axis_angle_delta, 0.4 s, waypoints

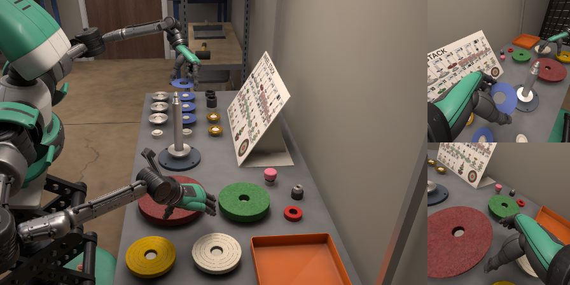R 475 -268 858, -7 33 -94, 98 20 -1, 96, tips 15 -12 123, 21 106 124, 4 106 125, -13 107 122, -28 104 102. L 546 217 1006, -32 -36 -88, -79 61 4, 56, tips 15 2 125, 15 -94 127, 6 -45 63, -10 -43 56, -22 -42 50. Base. Camera 371 -1066 1574, 18 83 -53, 98 -21 0

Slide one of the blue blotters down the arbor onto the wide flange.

right position: 0.0 0.0 0.0; thumb: 0.0 0.0 0.0; index: 0.0 0.0 0.0; ring: 0.0 0.0 0.0
left position: -2.7 -8.3 4.4; rotation: -0.15 0.77 -0.61 0.2; gripper: 4.1; thumb: 0.2 -2.9 0.0; index: 0.1 2.8 0.1; middle: 0.0 0.0 0.0; ring: 0.0 0.0 0.0; little: 0.0 0.0 0.0
base: 0.0 0.0 0.0
